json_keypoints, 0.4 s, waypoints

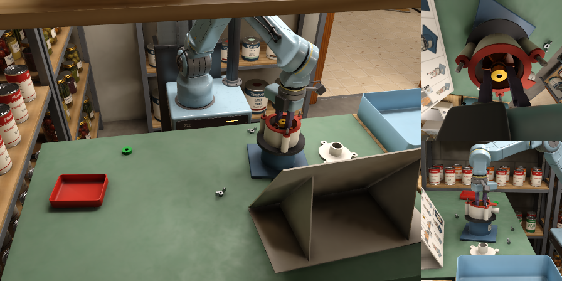R 608 177 145, 1 0 -100, -89 -47 0, 23. Base. Camera 1390 -173 721, -78 14 -61, 17 98 1
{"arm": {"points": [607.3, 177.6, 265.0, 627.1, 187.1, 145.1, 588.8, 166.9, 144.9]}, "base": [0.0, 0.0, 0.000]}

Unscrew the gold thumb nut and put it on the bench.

{"arm": {"points": [599.2, 183.0, 264.0, 601.7, 191.9, 144.0, 597.9, 171.8, 144.1]}, "base": [0.0, -0.1, 0.000]}
